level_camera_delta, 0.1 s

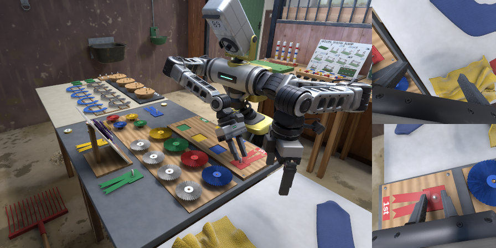R 201 489 705, 35 82 -46, -80 0 -60, 30. L 240 395 483, 0 100 0, -5 0 -100, 110. Base. Camera 537, 0 45 89, 100 0 0

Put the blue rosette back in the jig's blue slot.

R492473511501500500500 L500500500 B500500500
